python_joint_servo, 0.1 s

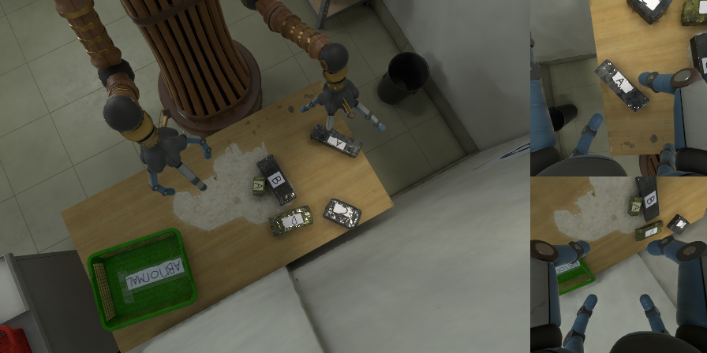R joints 27 15 -28 129 15 -114 -8, 639 -222 1114, 44 13 -89, 84 29 46, 127, tips 0 -74 179, 74 0 179, 0 73 179, -73 0 179. L joints -3 6 11 110 0 -89 118, 679 313 934, 44 4 -90, 53 -82 23, 94, tips 0 57 179, 146 0 157, 0 -57 179, -145 0 159. Torso joints 514. Camera 895 -89 2082, -14 6 -99, 47 88 -1
right.servo_j([0.472, 0.265, -0.482, 2.244, 0.265, -1.996, -0.134])
right.gripper.move(0.127)
right.move_thumb(0.000, -0.074, 0.179)
right.move_index(0.074, 0.000, 0.179)
right.move_middle(0.000, 0.073, 0.179)
right.move_ring(-0.073, 0.000, 0.179)
left.servo_j([-0.052, 0.098, 0.195, 1.916, 0.006, -1.552, 2.052])
left.gripper.move(0.094)
left.move_thumb(0.000, 0.057, 0.179)
left.move_index(0.146, 0.000, 0.157)
left.move_middle(0.000, -0.057, 0.179)
left.move_ring(-0.145, 0.000, 0.159)
torso.move(0.514)

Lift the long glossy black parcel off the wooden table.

right.servo_j([0.461, 0.281, -0.471, 2.250, 0.272, -2.016, -0.125])
right.gripper.move(0.128)
right.move_middle(0.000, 0.074, 0.179)
right.move_ring(-0.074, 0.000, 0.179)
left.servo_j([-0.034, 0.102, 0.174, 1.929, 0.007, -1.570, 2.054])
left.move_middle(0.000, -0.056, 0.179)
left.move_ring(-0.147, 0.000, 0.157)
torso.move(0.488)
